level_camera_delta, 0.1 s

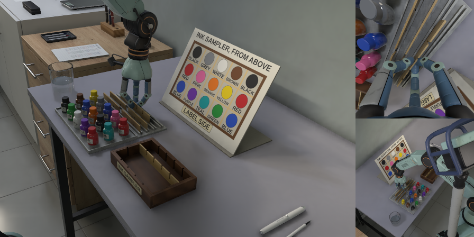R -107 557 1033, -6 100 -5, 82 8 57, 1, tips 0 -10 147, 6 5 146, -6 4 146. Base. Camera 1343, 2 51 86, 100 -4 0

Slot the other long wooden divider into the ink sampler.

R500476499500500500522t500524484i475484477m525484478 B500500500
